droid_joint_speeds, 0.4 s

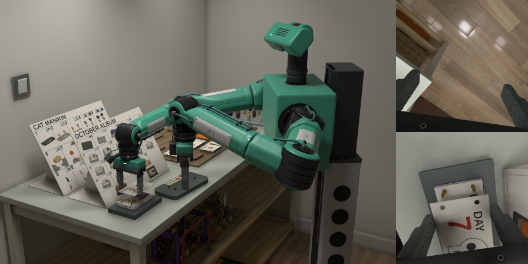R joints 82 -4 -83 60 -101 91 4, 656 119 84, 1 0 -100, 85 -52 0, 73. L joints 110 77 -93 118 102 -102 43, 457 407 252, 0 0 -100, 0 100 0, 110. Torso joints 583. Base. Camera 453 1839 876, -2 -95 -32, -100 2 0

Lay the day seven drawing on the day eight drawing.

[-0.01, -0.07, -0.02, -0.13, -0.01, -0.03, -0.07, 0.37, 0.00, 0.00, 0.00, 0.00, 0.00, 0.00, 0.00, 0.00, 0.000, 0.000, 0.000, 0.000]
